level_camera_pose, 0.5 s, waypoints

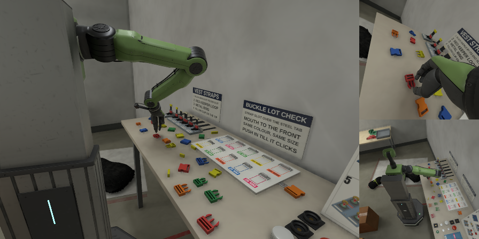R -125 377 944, 4 100 -4, 17 3 98, 20, tips 15 29 124, 24 64 125, 6 64 125, -10 40 66. Base. Camera 439, 0 32 95, 100 -1 0
R469594486504600496517503598020t500500500i500500500m500500500r500500500 B500500500

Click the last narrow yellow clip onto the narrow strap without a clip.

R469594486504600496517503598021t500499500i500500499 B484502337
